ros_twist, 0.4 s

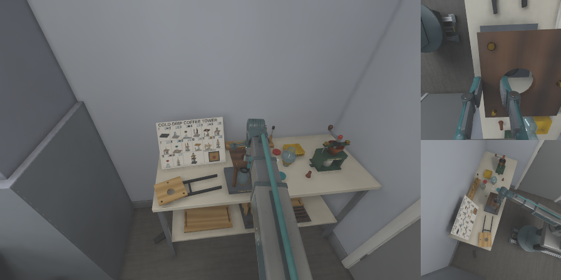R 677 -111 217, -1 0 -100, 100 0 -1, 29. Camera 40 160 921, 76 -9 -64, -11 -99 0

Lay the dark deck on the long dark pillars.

twist: {linear: {x: -0.001, y: 0.000, z: -0.023}, angular: {x: 0.00, y: 0.00, z: 0.00}}
gripper: {position: 0.021}
